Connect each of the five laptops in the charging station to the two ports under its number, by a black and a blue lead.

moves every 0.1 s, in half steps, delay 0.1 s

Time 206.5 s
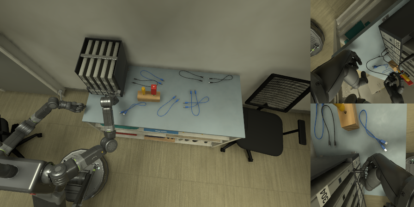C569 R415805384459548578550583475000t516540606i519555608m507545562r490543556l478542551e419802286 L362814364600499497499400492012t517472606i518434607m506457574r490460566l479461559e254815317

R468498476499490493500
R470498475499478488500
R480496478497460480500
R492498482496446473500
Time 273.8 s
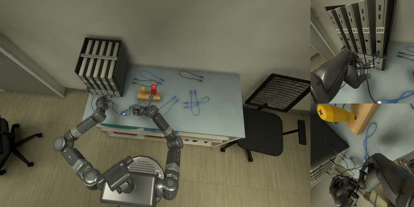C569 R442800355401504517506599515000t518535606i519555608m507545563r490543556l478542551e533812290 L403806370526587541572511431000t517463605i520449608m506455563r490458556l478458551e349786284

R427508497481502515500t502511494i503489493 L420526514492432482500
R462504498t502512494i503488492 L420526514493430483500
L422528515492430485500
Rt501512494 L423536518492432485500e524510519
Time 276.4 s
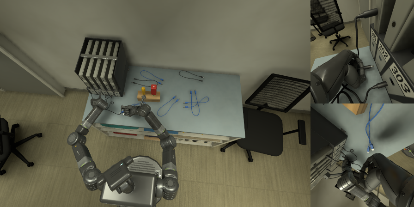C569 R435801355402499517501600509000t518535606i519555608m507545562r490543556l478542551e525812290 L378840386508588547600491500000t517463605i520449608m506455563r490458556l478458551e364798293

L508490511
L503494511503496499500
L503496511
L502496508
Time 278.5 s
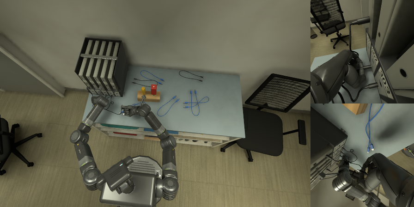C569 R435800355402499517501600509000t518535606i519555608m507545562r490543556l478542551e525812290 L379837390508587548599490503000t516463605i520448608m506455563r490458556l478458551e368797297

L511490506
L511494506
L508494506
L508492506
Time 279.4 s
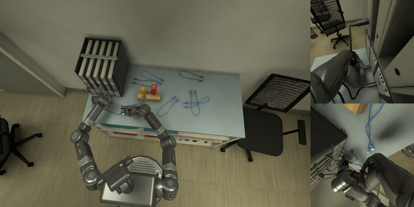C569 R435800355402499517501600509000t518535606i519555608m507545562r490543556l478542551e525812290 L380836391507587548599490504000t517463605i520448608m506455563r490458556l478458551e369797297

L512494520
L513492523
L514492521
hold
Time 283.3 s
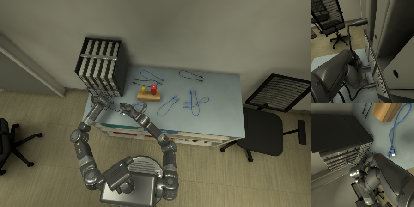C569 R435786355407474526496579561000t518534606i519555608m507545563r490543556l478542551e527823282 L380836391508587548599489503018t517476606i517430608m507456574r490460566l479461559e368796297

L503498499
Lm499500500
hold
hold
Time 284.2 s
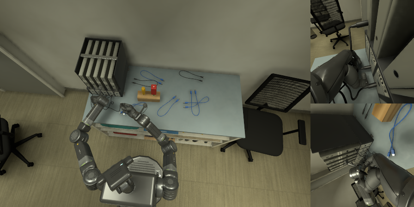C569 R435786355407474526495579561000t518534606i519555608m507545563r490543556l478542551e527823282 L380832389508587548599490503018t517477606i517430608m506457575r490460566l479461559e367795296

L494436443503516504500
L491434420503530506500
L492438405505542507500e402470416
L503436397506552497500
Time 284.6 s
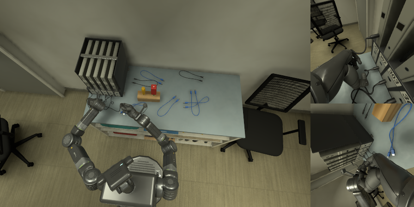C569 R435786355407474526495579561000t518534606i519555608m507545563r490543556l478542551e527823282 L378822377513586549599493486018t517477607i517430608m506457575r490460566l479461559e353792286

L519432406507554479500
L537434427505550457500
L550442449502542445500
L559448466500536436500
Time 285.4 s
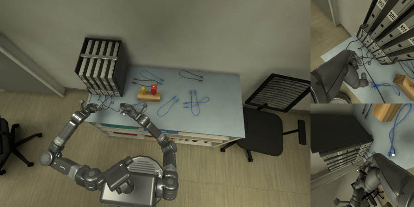C569 R435786355407474526495579561000t518534606i519555608m507545563r490543556l478542551e527823282 L398801357581551529557443441018t517477607i517430608m506457575r490460566l479461559e335781261

L565454480500530432500
L571456481499530434500e501514498
Re503494506 L580460482500528436500
L589470482501522451500
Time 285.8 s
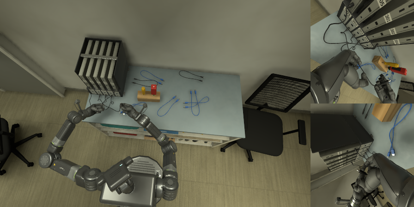C569 R435786355407475526496579561000t518534606i519555608m507545563r490543556l478542551e527823282 L414791352599507509512426434018t517477607i517430608m506457575r490460566l479461559e335783260

L590484485501514469500
L582496487
L566502490500502496500
L540500494
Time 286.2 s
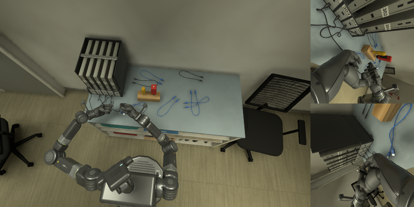C569 R435786355407474526495579561000t518534606i519555608m507545563r490543556l478542551e528822282 L427790350600498505502426433018t517477607i517430608m506457575r490460566l479461559e338789265

R501496498
L504496497
L502498496500500500500
hold
hold
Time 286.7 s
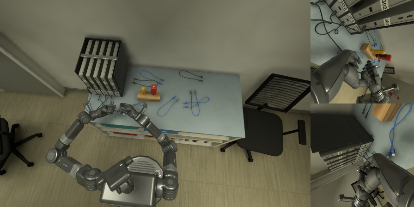C569 R435786355407474526495579561000t518534606i519555608m507545563r490543556l478542551e528822282 L429790350600497505501426433018t517477607i517430608m506457575r490460566l479461559e338789266

hold
L529498497493484492500
L553496494491472484500
L560494494491476484500
L544492499
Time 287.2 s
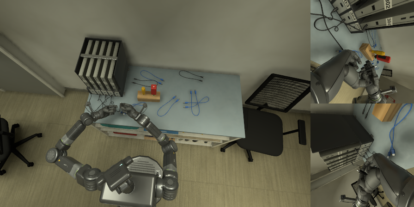C569 R435786355407474526495579561000t518534606i519555608m507545563r490543556l478542551e528822282 L436789350598491517504422437018t517477607i517430608m506457575r490459566l479461559e339790268

L526494502
L515496501
hold
Lr500501500
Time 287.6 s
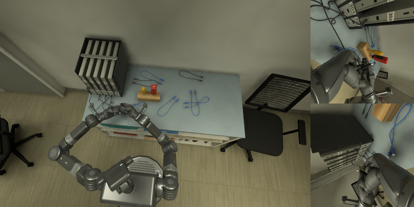C569 R435786355407475526496579561000t518534606i519555607m507545563r490543556l478542551e528822283 L439789350598490518504422438018t517477607i517430608m506457575r490459566l479461559e341791270

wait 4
L504498497
hold
hold
hold
Lr500499500
hold
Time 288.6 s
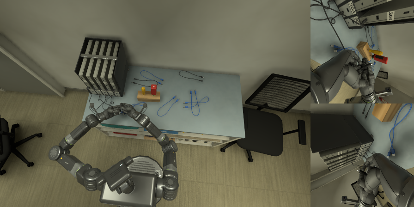C569 R435786355407475526496579561000t518534606i519555607m507545563r490543556l478542551e528822282 L440789350598490518504422438018t517477607i517430608m506457575r490459566l479461559e341791270

hold
Lt500498500i500502500
Lt501495500i501505500
hold
Li500505500
Lt500498500i500505500
Li500505500
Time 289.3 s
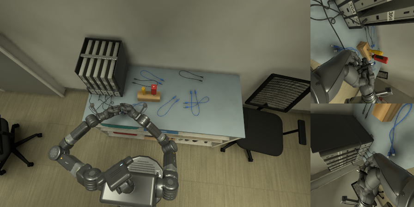C569 R435786355407475526496579561000t518534606i519555607m507545563r490543556l478542551e528822282 L440789350598490518504422438011t518472607i518435608m506457574r490459566l479461559e341791270

Lt500498500i501505500
Lt500497500i501505500
Lt500496500i500505500
Rt500506497i501494497 Lt500496500i500505500
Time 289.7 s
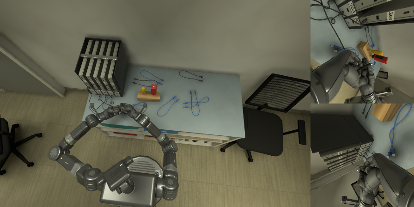C569 R435786355407475526496579561000t518534606i519555607m507545563r490543556l478542551e528822282 L440789350598490518504422438004t517469607i519442608m506457574r490459566l479461559e341791270

Lt500496500i500506500
Li501506499
Lt500497499i500501499
L504496497t500497500
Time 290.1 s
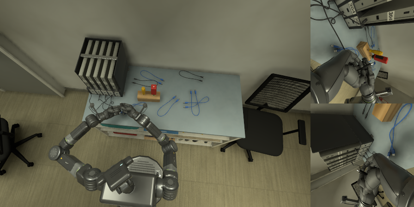C569 R435786355407475526495579561000t518534606i519554608m507545563r490543556l478542551e528822283 L440789350598490518504422438000t517465607i519446609m506457574r490459566l479461559e341791270

Lt500500499i500503498
Lt501496497i502508496m500500498r500500498l500500498
Lt501491494i502512493m500500497r500500497l501500497
Lt501490494i502513493m500500497
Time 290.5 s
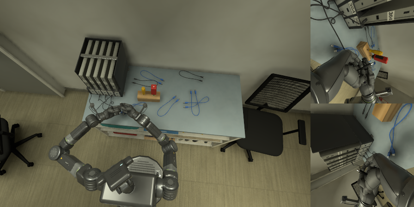C569 R435786355407474526495579561000t518534606i519554608m507545563r490543556l478542551e528822283 L440789350598490518504422438000t518464606i520447607m506457573r490459565l479461558e341791270

Rt500507497 Lm500500497r500500497l501499497
Rt500508496i501493496 Lt501490495m500500497r500500497
Rt500510495i502492495 Lm500500497l500500498
Rt500511494i502491494 Lm500500497r500500497l500500498
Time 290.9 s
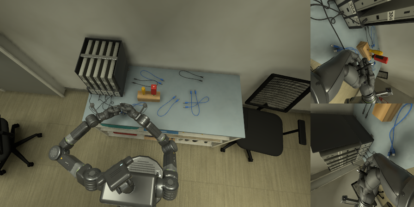C569 R435785355407475526495579561000t518534606i519554608m507545563r490543556l478542551e528822283 L440789350598490518504422438000t518463606i520448608m506457569r490459562l479460555e341791270

Rt500512494i502490494 Lt501489494i501512493m500500497l500500498
Rt501513493i502489493
Rt501507497i501494497 Lm501500497r500499497l500499498
Rt500501500i500499500
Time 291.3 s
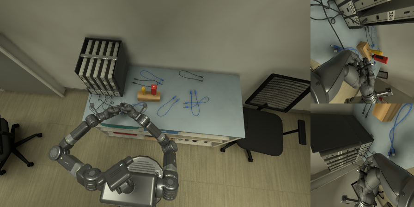C569 R435785355407475526496579561000t518535606i519554608m507545563r490543556l478542551e528822283 L440789350598490518504422438000t518463606i520448608m506457566r490459559l479460553e341791270

Rt500499500i501501500
Rt500498500i500502500 Lm500499498r499499498l500499499
Rt500498500i500502499
Rt500497499i500503499
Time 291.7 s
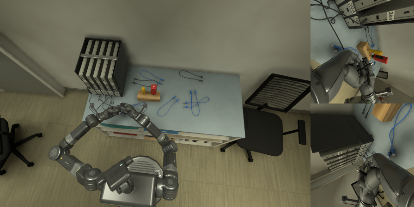C569 R435786355407475526496579561004t518532607i520556608m507545563r490543556l478542551e528822283 L440789350598490518504422438000t518463606i520448608m507456563r490458556l478459551e341791270

Rt499492500i499510500m500499504r500499502l500499501
Rt499492500m500498507r500498506l501498505
Rt498494499i498507500m500498507r500499504l500499503
Rt500501500m500500506r500497504l501498505
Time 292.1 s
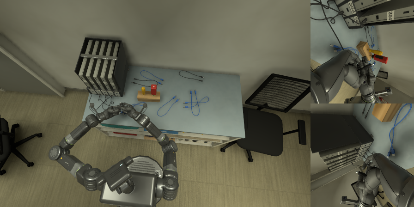C569 R435786355407475526496579561015t517524607i519565608m507543568r490542560l478540554e528822282 L440789350598490518504422438000t518464606i520448608m507456563r490458556l478458551e341791270

Rt500504500m500501505r500498504l500499504
Rl501499504
R506498497
R512500495r500500502
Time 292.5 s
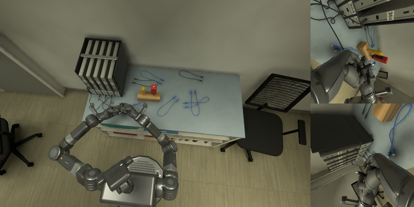C569 R435786355407475526496579561013t517527607i517566607m507544574r490539564l479539559e528822282 L440789350598490518504422438000t518464606i520448608m507456563r490458556l478458551e341791270

R527506492498500499500 L498496499
R546516486495498497500r500501501 L490494502
R541532488484492492500 L474496506496498503500
R504552497468484483500 L453504516487494507500
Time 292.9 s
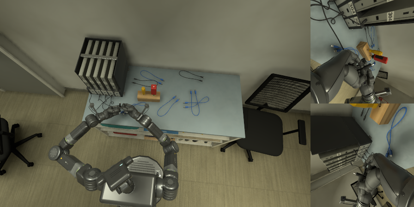C569 R441788354406476526496581559013t517528607i517566607m507544574r490540566l479539559e534823280 L438789351598490518504422438000t518464606i520448608m507456563r490458556l478458551e341791269

R471556507459480476500 L433516528475492514500
R458550511460482477500 L417528537463488519500
R468532508473488483500 L412538541456486524500
R486516501486492492500 L414542542452484526500
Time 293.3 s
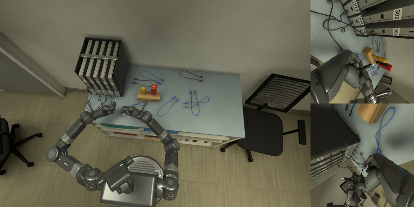C569 R435800355402496518503593536013t517528607i517566607m507544574r490540566l479539559e529816287 L422794358596506526517411457000t518464606i520448608m507456563r490458556l478458551e340787270

L424538545455484526500
R504498497 L436534552461486522500
L454530557473490517500
L475526564483494511500e541498558
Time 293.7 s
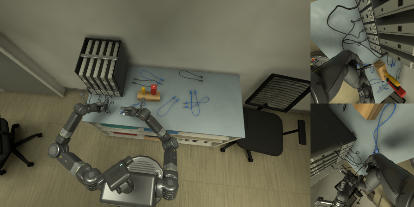C569 R435801355401497516503594534013t517528607i517566607m507544574r490540566l479539559e529815288 L410802367592525530532407482000t518464606i520448608m507456563r490458556l478458551e345786279

L495516561e540498553
L505508555
L507502542
L505500532
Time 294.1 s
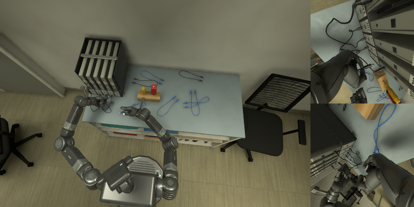C569 R435801355401498516503594534013t517528607i517566607m507544574r490540566l479539559e529816288 L408806378591530530535407487000t518464606i520448608m507456563r490458556l478458551e352786287

L504498522
hold
hold
hold
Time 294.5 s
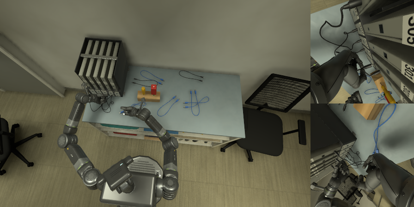C569 R435801355401498516503594534013t517528607i517566607m507544574r490540566l479539559e529816288 L409806382591530530535407487000t518464606i520448608m507456563r490458556l478458551e354786290

hold
hold
L501496503494494499500
L503496506488488496500
L504494509489488494500
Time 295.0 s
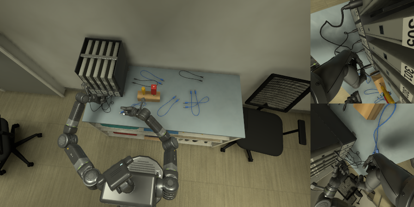C569 R435801355401498517503594534013t517528607i517566607m507544574r490540566l479539559e529816288 L409806383590530532534407491000t518464606i520448608m507456563r490458556l478458551e355786290

L504496509493494496500
L503498511
L502498508
L502498505
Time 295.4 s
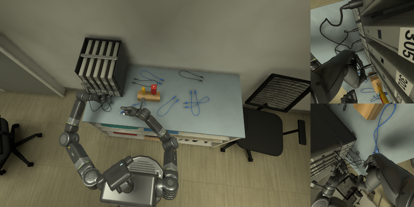C569 R435801355401498517503594534013t517528607i517566607m507544574r490540566l479539559e529816288 L409806386589530534533406495000t518464606i520448608m507456563r490458556l478458551e357785292

L503496504
L503494504
L501494503
L501494503
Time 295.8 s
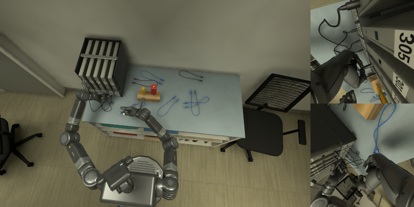C569 R435801355401498516503594535013t517528607i517566607m507544574r490540566l479539559e529816288 L409805386589530534533406495000t518464606i520448608m507456563r490458556l478458551e358785293

L501494503
L501494503
L500494504
hold
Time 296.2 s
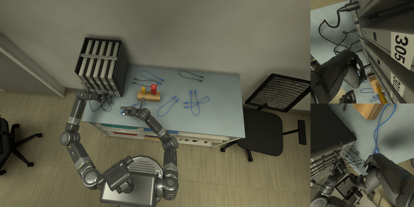C569 R435801355401498516503594535013t517528607i517566607m507544574r490540566l479539559e529816288 L409805387589530534533406495000t518464606i520448608m507456563r490458556l478458551e358785294

hold
L502496501
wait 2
L502496508
L503494515
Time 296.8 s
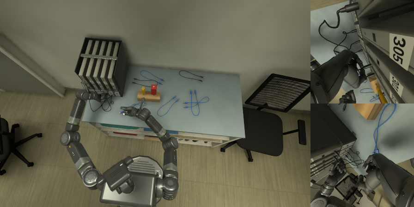C569 R435801355401498516503594535013t517528607i517566607m507544574r490540566l479539559e529816288 L408805387589530534533406495000t518463606i520448608m507456563r490458556l478458551e359785294

L504494518
L507492517
L506492514
L504492514
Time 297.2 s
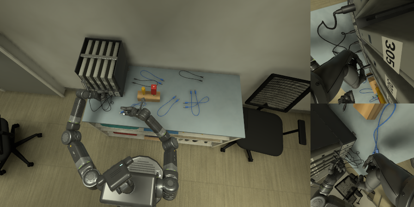C569 R435800355401498516503594535013t517528607i517566607m507544574r490540566l479539559e529816288 L409805389589530534533406496000t516463605i519448608m507456563r490458556l478458551e361784296

L502494508
L500494500
L498494495
L498494490
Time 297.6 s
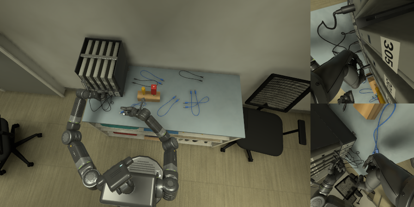C569 R435801355401497517503594534013t517528607i517566607m507544574r490540566l479539559e529816288 L409805389589530534533406496000t516463605i519448608m507456563r490458556l478458551e360784295

hold
hold
hold
R513492498512494495500 Lt502490495i502510493m500499501r500499500
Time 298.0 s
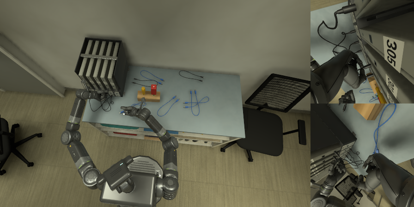C569 R435801355401497517503594534013t517528607i517566607m507544574r490540566l479539559e529816288 L408805388589530534533406495000t517463605i520448608m507456563r490458556l478458551e359785295

R523486499524488488500 Lt501498500i500500497m500500505r500501504l501502502
R538480502541478479500 L502496496t501505502i499490499m500502508r500502508l501502505
R543476500552472475500e547470509 Lt500509502i498487500m499501509r500501506l501502508
R549472501558468472500 Lt500510501i498487500r500500503l500501506
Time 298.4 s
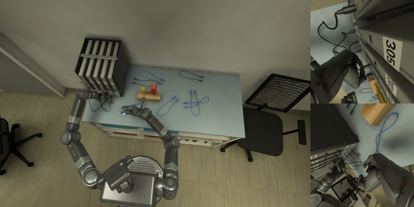C569 R439799355400505507508585551013t517528607i517566607m507544574r490540566l479539559e535812289 L408804388589529534533406495001t518465606i519443607m507457569r490459561l479460554e359784294

R551472502561468471500 Lt500505500i499493501m500499503r500500502
R549472501561468471500 Li500498500m500500502r500500502
R549472501561468471500
R547472500558468472500 Li500501500m500500501r500500502
